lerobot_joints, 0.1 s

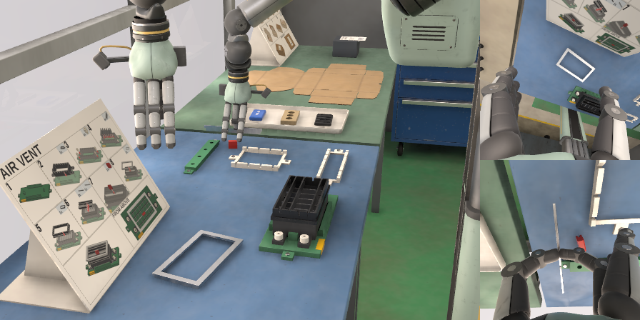R joints 82 44 -117 75 -57 2 31, 560 -366 48, 0 0 -100, -4 100 0, 0, tips 0 -10 129, 23 92 138, 0 5 131, -23 87 141. L joints -36 128 27 111 -66 23 -114, 479 390 325, -1 1 -100, 34 -94 -1, 126, tips 0 76 145, 23 -74 147, 0 -74 147, -23 -74 147. Torso joints 896. Base. Camera 56 1328 679, 26 -89 -38, -96 -28 -2
{"right_j1.pos": 82.3, "right_j2.pos": 44.4, "right_j3.pos": -116.9, "right_j4.pos": 75.1, "right_j5.pos": -57.0, "right_j6.pos": 2.2, "right_j7.pos": 30.8, "right_grip.pos": 0, "right_thumb_x.pos": 0.0, "right_thumb_y.pos": -9.5, "right_thumb_z.pos": 129.2, "right_index_x.pos": 23.0, "right_index_y.pos": 92.0, "right_index_z.pos": 138.0, "right_middle_x.pos": 0.0, "right_middle_y.pos": 5.3, "right_middle_z.pos": 131.0, "right_ring_x.pos": -23.0, "right_ring_y.pos": 86.9, "right_ring_z.pos": 141.0, "left_j1.pos": -35.6, "left_j2.pos": 128.0, "left_j3.pos": 27.4, "left_j4.pos": 110.9, "left_j5.pos": -65.7, "left_j6.pos": 22.7, "left_j7.pos": -114.1, "left_grip.pos": 100, "left_thumb_x.pos": 0.0, "left_thumb_y.pos": 75.7, "left_thumb_z.pos": 144.9, "left_index_x.pos": 23.0, "left_index_y.pos": -74.1, "left_index_z.pos": 146.5, "left_middle_x.pos": 0.0, "left_middle_y.pos": -74.1, "left_middle_z.pos": 146.5, "left_ring_x.pos": -23.0, "left_ring_y.pos": -74.1, "left_ring_z.pos": 146.5, "t1.pos": 895.9, "forward.pos": 0.0, "left.pos": 0.0, "turn_left.pos": 0.0}

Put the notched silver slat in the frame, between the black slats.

{"right_j1.pos": 84.4, "right_j2.pos": 45.9, "right_j3.pos": -116.5, "right_j4.pos": 86.2, "right_j5.pos": -59.0, "right_j6.pos": -2.3, "right_j7.pos": 30.5, "right_grip.pos": 0, "right_thumb_x.pos": 0.0, "right_thumb_y.pos": -6.7, "right_thumb_z.pos": 127.3, "right_index_x.pos": 23.0, "right_index_y.pos": 92.6, "right_index_z.pos": 137.7, "right_middle_x.pos": 0.0, "right_middle_y.pos": 0.4, "right_middle_z.pos": 127.4, "right_ring_x.pos": -23.0, "right_ring_y.pos": 85.7, "right_ring_z.pos": 141.7, "left_j1.pos": -35.6, "left_j2.pos": 128.0, "left_j3.pos": 27.4, "left_j4.pos": 110.8, "left_j5.pos": -65.7, "left_j6.pos": 22.7, "left_j7.pos": -114.1, "left_grip.pos": 100, "left_thumb_x.pos": 0.0, "left_thumb_y.pos": 75.7, "left_thumb_z.pos": 144.9, "left_index_x.pos": 23.0, "left_index_y.pos": -74.1, "left_index_z.pos": 146.5, "left_middle_x.pos": 0.0, "left_middle_y.pos": -74.1, "left_middle_z.pos": 146.5, "left_ring_x.pos": -23.0, "left_ring_y.pos": -74.1, "left_ring_z.pos": 146.5, "t1.pos": 895.9, "forward.pos": 0.0, "left.pos": 0.1, "turn_left.pos": 0.0}
